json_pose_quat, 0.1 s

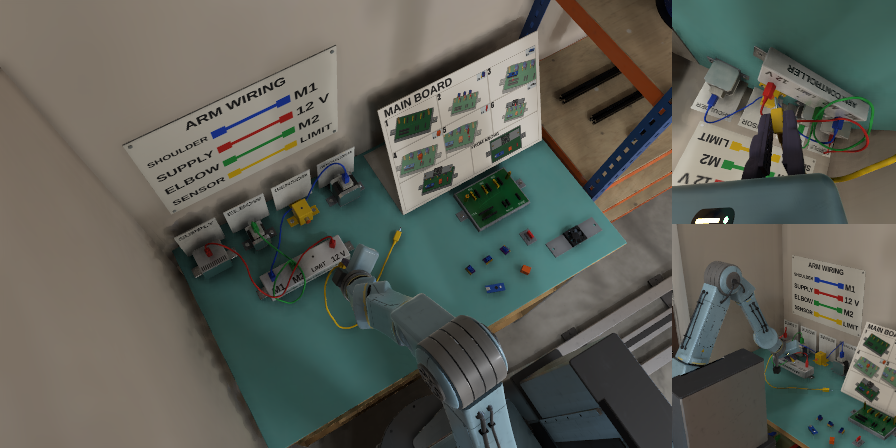R 78 -514 102, -3 -67 -75, 76 47 -45, 12. Base. Camera 267 -184 1306, -18 -33 -93, -87 50 -1
{"arm": {"position": [0.078, -0.514, 0.102], "rotation": [0.134, 0.394, 0.847, -0.331], "gripper": 0.012}, "base": [0.000, 0.000, 0.000]}

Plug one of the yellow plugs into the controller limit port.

{"arm": {"position": [0.099, -0.523, 0.098], "rotation": [0.192, 0.538, 0.769, -0.287], "gripper": 0.000}}
